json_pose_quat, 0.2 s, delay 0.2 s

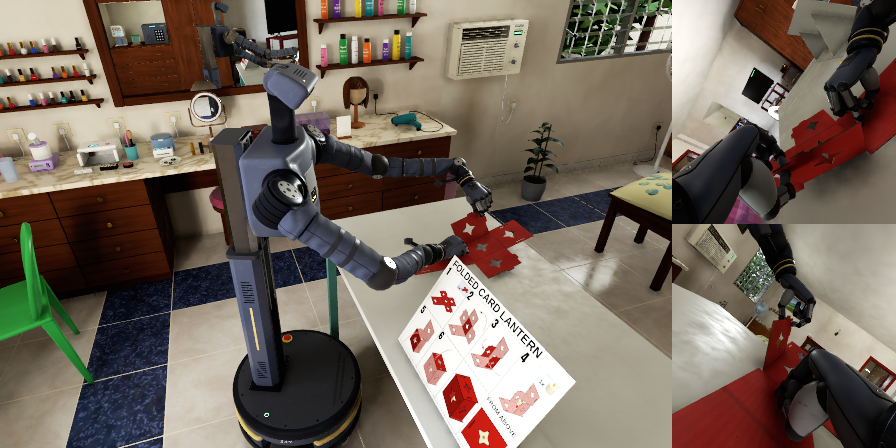R 617 158 10, 48 40 -78, 60 50 63, 0, tips 21 44 80, 17 48 125, 6 44 74, -10 40 66, -22 39 59. L 708 266 108, 38 -24 -89, -27 89 -36, 0, tips 18 -34 107, 20 -47 106, 6 -45 63, -10 -42 56, -22 -41 51. Base. Camera 331 -1147 917, -11 85 -52, 99 10 -3
{"right": {"position": [0.617, 0.158, 0.010], "rotation": [0.140, 0.401, 0.854, 0.301], "gripper": 0.000, "thumb": [0.021, 0.044, 0.080], "index": [0.017, 0.048, 0.125], "middle": [0.006, 0.044, 0.074], "ring": [-0.010, 0.040, 0.066], "little": [-0.022, 0.039, 0.059]}, "left": {"position": [0.708, 0.266, 0.108], "rotation": [0.171, -0.168, 0.958, -0.156], "gripper": 0.000, "thumb": [0.018, -0.034, 0.107], "index": [0.020, -0.047, 0.106], "middle": [0.006, -0.045, 0.063], "ring": [-0.010, -0.042, 0.056], "little": [-0.022, -0.041, 0.051]}, "base": [0.000, 0.000, 0.000]}

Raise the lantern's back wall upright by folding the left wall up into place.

{"right": {"position": [0.617, 0.158, 0.002], "rotation": [0.139, 0.402, 0.855, 0.296], "index": [0.018, 0.042, 0.122], "ring": [-0.010, 0.041, 0.067], "little": [-0.022, 0.039, 0.060]}, "left": {"position": [0.642, 0.240, 0.130], "rotation": [0.089, -0.091, 0.986, -0.103], "thumb": [0.018, -0.040, 0.102], "index": [0.022, -0.036, 0.099], "middle": [0.006, -0.044, 0.064], "ring": [-0.010, -0.043, 0.056], "little": [-0.022, -0.042, 0.050]}}
